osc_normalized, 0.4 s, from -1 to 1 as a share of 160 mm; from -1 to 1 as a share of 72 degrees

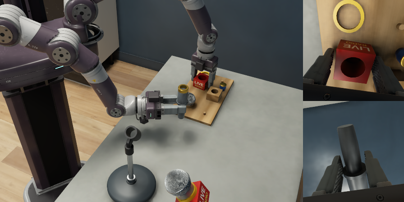R 365 404 134, 46 89 0, -89 46 0, 40. L 191 623 37, 0 0 -100, 90 44 0, 68. Base. Camera 1093 -115 921, -66 36 -66, 48 88 0

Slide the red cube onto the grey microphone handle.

[0.000, 0.000, 0.000, 0.000, 0.000, 0.000, 0.37, 0.000, 0.000, 0.000, 0.005, -0.003, 0.000, -0.05, 0.000, 0.000, 0.000]
